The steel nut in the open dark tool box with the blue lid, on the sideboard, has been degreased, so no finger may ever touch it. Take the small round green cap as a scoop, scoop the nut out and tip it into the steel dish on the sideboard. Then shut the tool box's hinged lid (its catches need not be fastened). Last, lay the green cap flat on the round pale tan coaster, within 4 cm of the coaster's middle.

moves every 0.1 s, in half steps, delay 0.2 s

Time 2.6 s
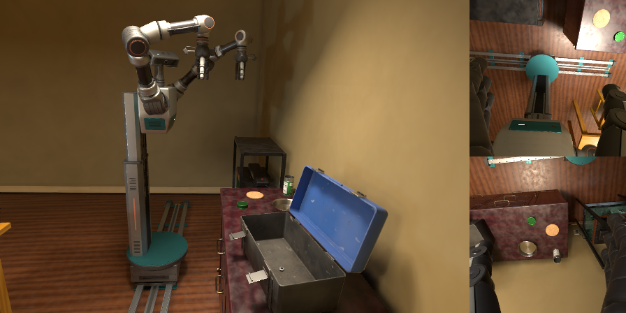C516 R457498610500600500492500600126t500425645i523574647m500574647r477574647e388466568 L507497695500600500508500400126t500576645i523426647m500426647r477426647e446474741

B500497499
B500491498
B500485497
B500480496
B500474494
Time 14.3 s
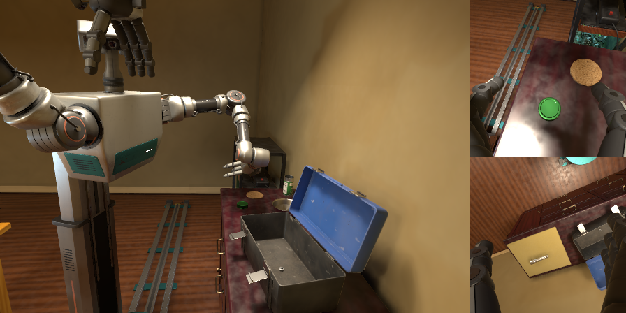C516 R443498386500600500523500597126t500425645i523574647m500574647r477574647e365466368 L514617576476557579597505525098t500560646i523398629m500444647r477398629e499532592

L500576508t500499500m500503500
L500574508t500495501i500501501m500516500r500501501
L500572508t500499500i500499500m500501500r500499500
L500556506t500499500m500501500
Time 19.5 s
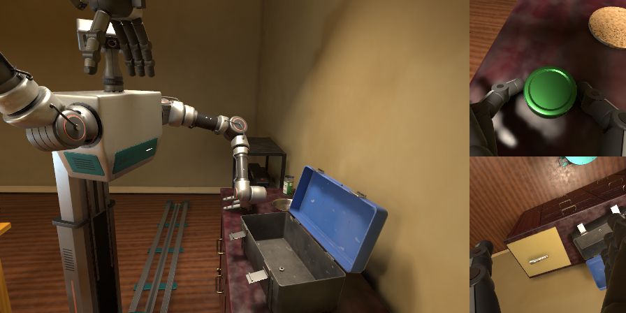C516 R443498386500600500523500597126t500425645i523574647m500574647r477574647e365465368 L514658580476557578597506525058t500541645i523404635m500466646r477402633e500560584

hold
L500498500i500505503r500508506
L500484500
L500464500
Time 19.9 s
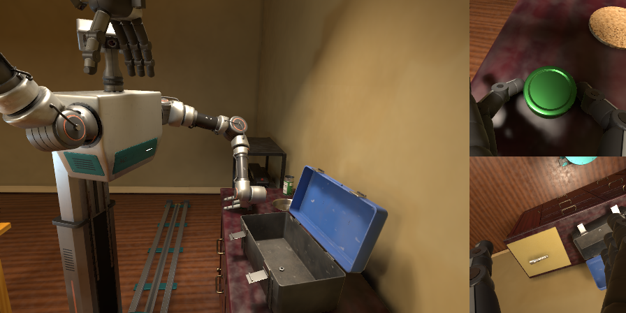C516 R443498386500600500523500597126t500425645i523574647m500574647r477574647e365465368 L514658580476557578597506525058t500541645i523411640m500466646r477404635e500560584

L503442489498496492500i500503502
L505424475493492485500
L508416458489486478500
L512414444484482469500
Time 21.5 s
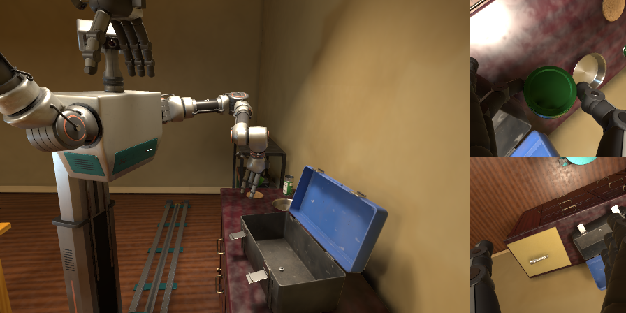C516 R443498386500600500523500597126t500425645i523574647m500574647r477574647e365465368 L527606519507593537546464581058t500541645i523417643m500466646r477411640e505530577

L526506383476466491500e515510420
L526508383475466495500
L526512383475464500500
L528514382473462500500
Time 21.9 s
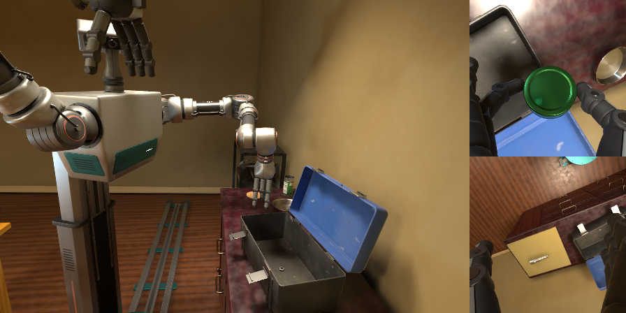C516 R443498386500600500523500597126t500425645i523574647m500574647r477574647e365466368 L533606493507597524521475595058t500541645i523417643m500466646r477411640e509533559

L529516384473460502500
L526514389473462502500e496524426
L521512412478470503500
L515510441485480500500
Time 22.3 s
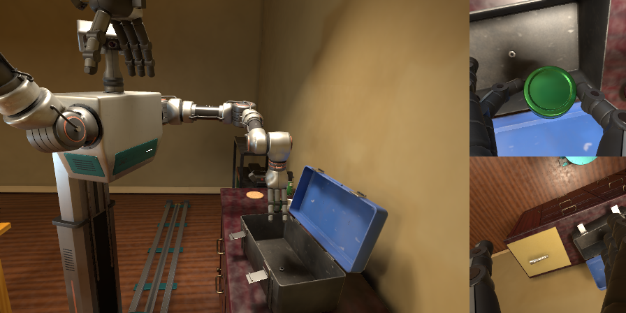C516 R443498386500600500523501597126t500425645i523574647m500574647r477574647e365465368 L539609467501600507492493599058t500541645i523417643m500466646r477411640e509539541

L508506472491490499500
hold
hold
hold
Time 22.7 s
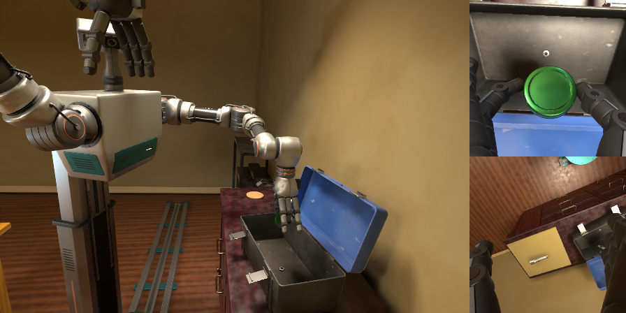C516 R443498385500600500523500597126t500425645i523574647m500574647r477574647e365465367 L541610455500600498478502598058t500541645i523417643m500466646r477411640e508541536

L503526497498500507500
L506554492497502516500
L510578491494502521500
L512594492494500521500
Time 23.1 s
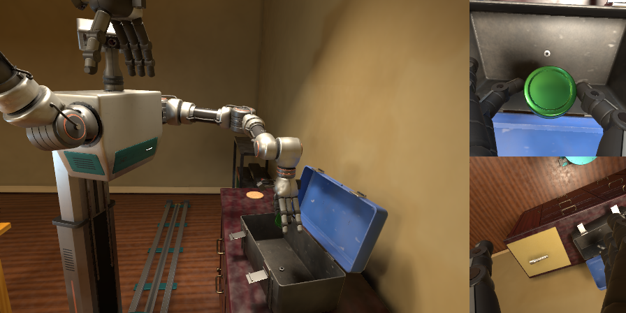C516 R443498386500600500523500597126t500425645i523574647m500574647r477574647e365465367 L542614455496600496479503598058t500541645i523417643m500466646r477411640e507545533

L506598494497500516500
L503592497498500507500
L500580500e485540473
L500570500
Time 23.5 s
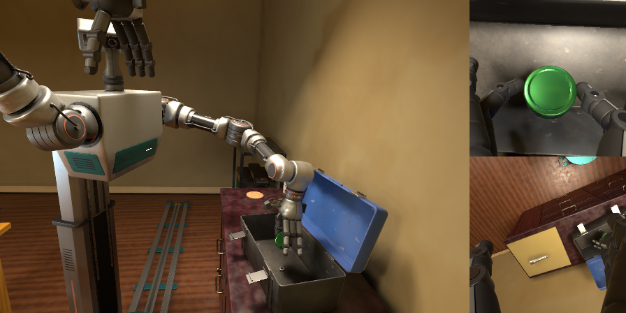C516 R443498386500600500523500597126t500425645i523574647m500574647r477574647e365465367 L543634454482598493479503598058t500541645i523417643m500466646r477411640e503559524

L500556500
L502544499
L513530502500500494500
L523514505503500489500
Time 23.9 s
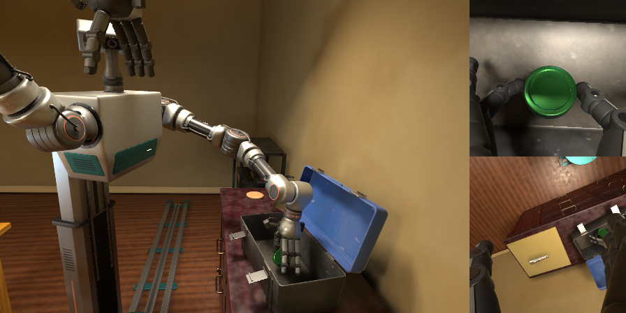C516 R443498386500600500523500597126t500425645i523574647m500574647r477574647e365465368 L543649454482598493479504598058t500541645i523417643m500466646r477411640e499566519

L530504507505500484500
L532500507506500479500
L530498507506500473500
L528498508508500466500
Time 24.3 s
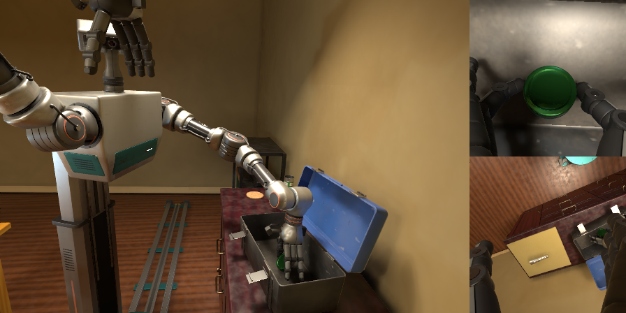C516 R443498386500600500523500597126t500425645i523574647m500574647r477574647e365465368 L549652455492600495479503598058t500541645i523417643m500466646r477411640e499566518

L523498505508502464500e513486529
L518500505508504464500e510484526
L514502506506508465500
L513502508506512465500
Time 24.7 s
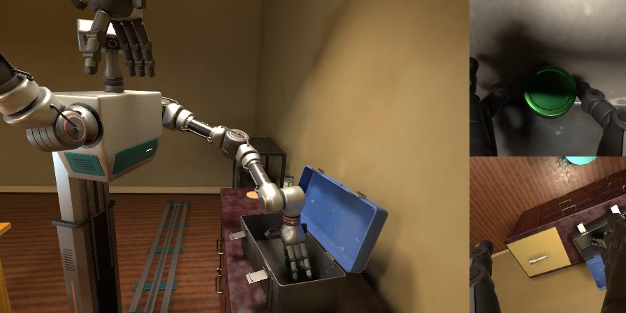C516 R443498386500600500523500597126t500425645i523574647m500574647r477574647e365465368 L555651457516599501481502598058t500541645i523417643m500466646r477411640e502564524

L511504509506514467500
L511504507505516469500
L508504506503514476500
L503502503503508482500
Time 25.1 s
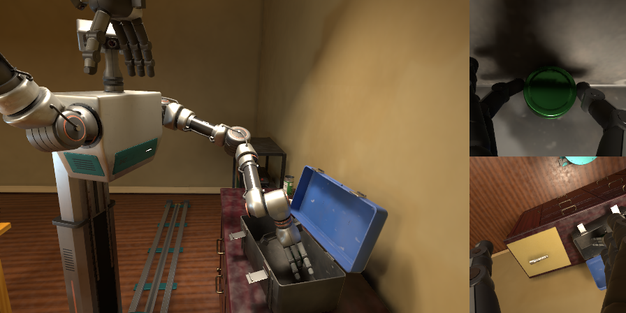C516 R443498386500600500523500597126t500425645i523574647m500574647r477574647e365466368 L558652458542591503490501600058t500541645i523417643m500466646r477411640e503564529

L503502501501504491500
hold
L501500502
hold
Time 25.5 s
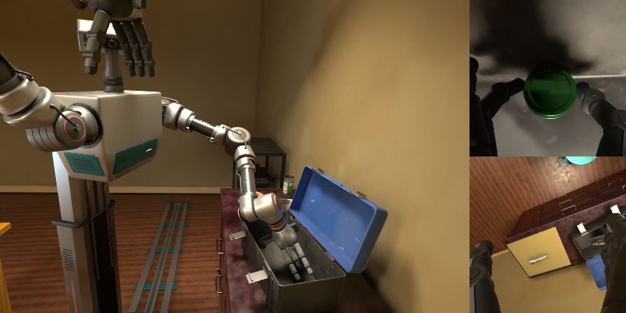C516 R443498386500600500523500597126t500425645i523574647m500574647r477574647e365465368 L559652459551586502496500600058t500541645i523417643m500466646r477411640e503565530

hold
L501502502499500498500
hold
L500504500
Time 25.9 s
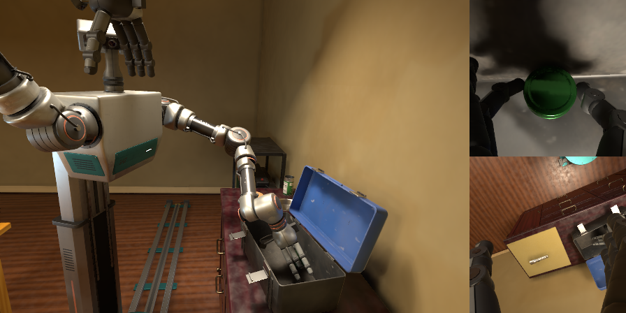C516 R443498386500600500523500597126t500425645i523574647m500574647r477574647e365465368 L559652459551586502496500600058t500541645i523417643m500466646r477411640e503565531

L500504500
L500504500
L500506500
L500508500
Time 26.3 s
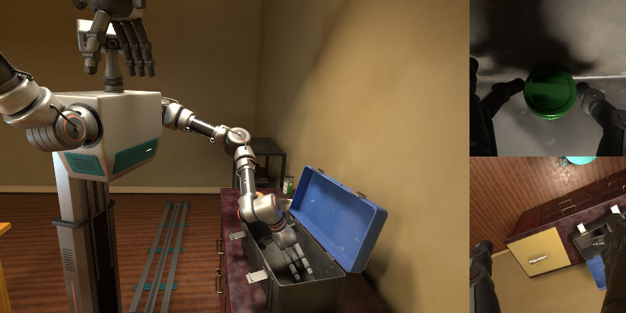C516 R443498386500600500523500597126t500425645i523574647m500574647r477574647e365465368 L559653459552585501496501600058t500541645i523417643m500466646r477411640e503565531

L502500499
L503500501
hold
hold
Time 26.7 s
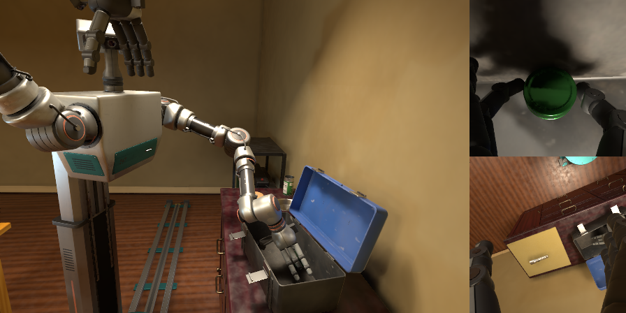C516 R443498386500600500523500597126t500425645i523574647m500574647r477574647e365466368 L559653459552585502496501600058t500541645i523417643m500466646r477411640e503565531

hold
hold
L497502499501502491500
L495502497502506485500
